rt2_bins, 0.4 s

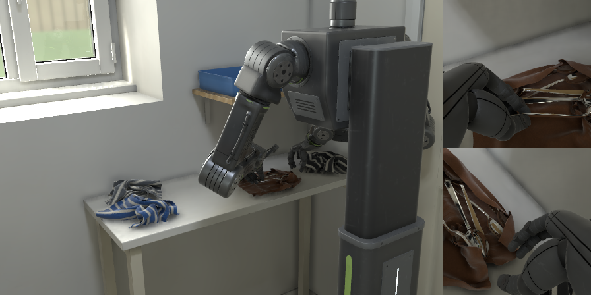R 422 -181 850, 10 0 -99, 99 6 10, 28, tips 13 19 105, 20 60 105, 5 60 105, -8 34 55, -18 33 50. L 443 -33 835, 5 -53 -85, -100 4 -9, 0, tips 13 -34 103, 18 -42 105, 3 -42 104, -11 -38 102, -23 -40 91. Base. Camera -828 902 1420, 82 -50 -29, -53 -85 -3

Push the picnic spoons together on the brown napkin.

0 111 129 134 126 109 121 162 128 128 128 128 128 128 128 128 128 128 128 128 128 128 128 135 127 121 140 130 108 254 128 128 128 128 128 128 128 128 128 128 128 128 128 128 128 128 128 128
